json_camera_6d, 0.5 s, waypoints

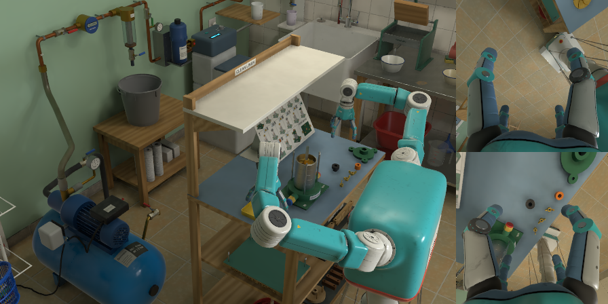R 516 -95 2441, -1 83 55, 62 44 -65, 114, tips 0 -64 123, 64 0 123, 0 64 123, -64 0 123. L 134 181 1866, 0 84 55, 47 -48 74, 126, tips 0 73 123, 73 0 123, 0 -73 123, -73 0 123. Base. Camera 1486, 0 -84 -55
{"right": {"position": [0.516, -0.095, 2.441], "rotation": [0.781, -0.340, 0.523, 0.624, 0.438, -0.647], "gripper": 0.114, "thumb": [0.000, -0.064, 0.123], "index": [0.064, 0.000, 0.123], "middle": [0.000, 0.064, 0.123], "ring": [-0.064, 0.000, 0.123]}, "left": {"position": [0.134, 0.181, 1.866], "rotation": [-0.882, -0.258, 0.395, 0.472, -0.482, 0.738], "gripper": 0.126, "thumb": [0.000, 0.073, 0.123], "index": [0.073, 0.000, 0.123], "middle": [0.000, -0.073, 0.123], "ring": [-0.073, 0.000, 0.123]}, "base": [0.000, 0.000, 0.000]}

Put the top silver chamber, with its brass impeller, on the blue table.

{"right": {"position": [0.411, -0.087, 2.334], "rotation": [0.781, -0.338, 0.525, 0.624, 0.435, -0.649], "gripper": 0.114, "thumb": [0.000, -0.064, 0.123], "index": [0.064, 0.000, 0.123], "middle": [0.000, 0.064, 0.123], "ring": [-0.064, 0.000, 0.123]}, "left": {"position": [0.134, 0.181, 1.866], "rotation": [-0.882, -0.259, 0.395, 0.472, -0.483, 0.738], "gripper": 0.126, "thumb": [0.000, 0.073, 0.123], "index": [0.073, 0.000, 0.123], "middle": [0.000, -0.073, 0.123], "ring": [-0.073, 0.000, 0.123]}, "base": [0.000, 0.000, 0.000]}
